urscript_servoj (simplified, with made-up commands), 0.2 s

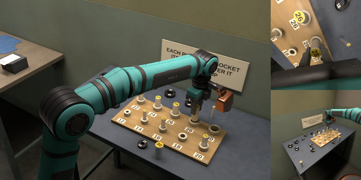R joints 22 12 86 0 82 83, 726 -273 81, 0 0 -100, 96 -26 0, 29. Camera -194 -516 830, 71 41 -58, 50 -86 0
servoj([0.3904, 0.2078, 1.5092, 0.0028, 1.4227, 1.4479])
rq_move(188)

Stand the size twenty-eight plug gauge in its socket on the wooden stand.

servoj([0.3905, 0.2094, 1.5193, 0.0033, 1.4119, 1.4758])
rq_move(199)
